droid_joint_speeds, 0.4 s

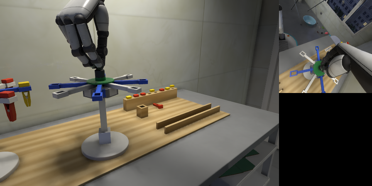R joints -29 36 58 -12 113 -141, 559 358 278, 12 -16 -98, -66 72 -20, 0, tips 22 56 176, 33 76 177, 11 75 176, -14 60 79, -31 60 72. Torso joints 461. Base. Camera 64 407 329, 91 -31 -29, -33 -95 -2

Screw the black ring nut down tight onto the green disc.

[0.02, -0.41, 0.65, 0.48, -1.19, 1.84, 1.00, 0.000, 0.000, 0.000, 0.000, 0.000, 0.000, 0.000, 0.000, 0.000, 0.000, 0.000, 0.000, 0.000, 0.000, 0.000, -0.001, 0.000, 0.000, 0.000]
